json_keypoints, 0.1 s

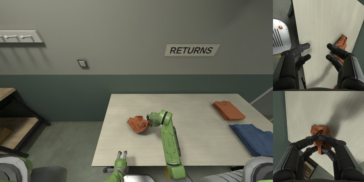R 490 -113 219, 45 17 -88, -82 -32 -48, 0, tips 19 -8 144, 18 6 144, -18 8 145, -18 -8 145. L 253 91 127, 56 -1 -83, 83 0 56, 45, tips 19 30 147, 18 -31 147, -18 -30 147, -18 31 147. Base. Head 0 43. Camera 114 1 892, 73 0 -68, 0 -100 0
{"right": {"points": [436.7, -134.1, 324.1, 498.4, -110.0, 223.5, 482.1, -116.4, 214.0], "thumb": [18.9, -8.2, 143.8], "index": [18.4, 6.2, 143.9], "middle": [-18.4, 7.8, 144.6], "ring": [-18.4, -8.1, 144.5]}, "left": {"points": [185.1, 93.0, 226.1, 279.6, 91.2, 145.3, 225.7, 91.4, 108.6], "thumb": [18.7, 30.2, 146.9], "index": [18.4, -31.0, 146.7], "middle": [-18.4, -30.3, 146.6], "ring": [-18.4, 30.8, 146.9]}, "base": [0.0, 0.0, 0.000], "head": [-0.001, 0.752]}

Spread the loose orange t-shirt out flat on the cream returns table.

{"right": {"points": [420.4, -148.2, 304.2, 478.3, -125.9, 201.0, 461.6, -132.5, 192.1], "thumb": [18.6, 17.4, 127.3], "index": [18.4, -30.1, 116.9], "middle": [-18.4, -31.6, 115.8], "ring": [-18.4, 30.8, 115.7]}, "left": {"points": [185.0, 93.1, 226.2, 279.5, 91.2, 145.4, 225.4, 91.4, 108.6], "thumb": [18.7, 30.3, 146.8], "index": [18.4, -30.7, 146.7], "middle": [-18.4, -30.2, 146.6], "ring": [-18.4, 30.9, 146.9]}, "base": [0.0, 0.1, 0.000]}
